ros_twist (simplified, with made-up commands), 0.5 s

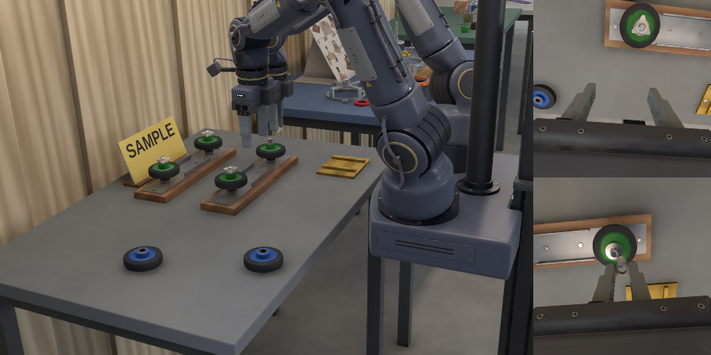R 489 -98 122, 0 0 -100, 0 -100 0, 18. L 420 148 177, 1 0 -100, 1 -100 0, 70. Base. Camera -241 1398 657, 42 -82 -38, -90 -44 -4

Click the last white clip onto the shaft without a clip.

right_twist: {linear: {x: 0.020, y: 0.016, z: -0.007}, angular: {x: 0.00, y: 0.00, z: 0.00}}
right_gripper: {position: 0.000}
left_twist: {linear: {x: 0.000, y: 0.000, z: 0.000}, angular: {x: 0.00, y: 0.00, z: 0.00}}
left_gripper: {position: 0.070}
cmd_vel: {linear: {x: 0.000, y: 0.000}, angular: {z: 0.000}}
